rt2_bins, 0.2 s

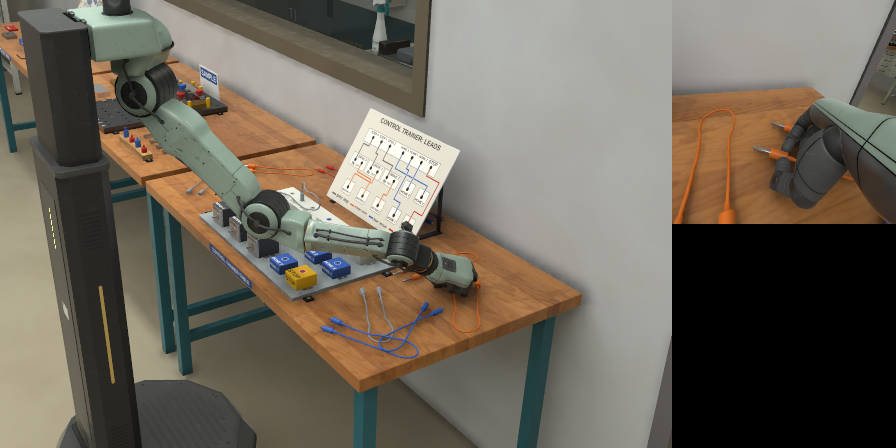R 691 -440 -1, 36 38 -86, 82 -57 9, 1, tips 23 40 128, 25 69 131, 8 53 81, -13 48 72. Base. Camera -532 -1848 1078, 47 76 -44, 85 -52 1

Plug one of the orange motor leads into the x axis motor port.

0 128 128 131 128 128 128 255 128 131 126 129 125 126 128 128 127 128 129 126 128 128 128
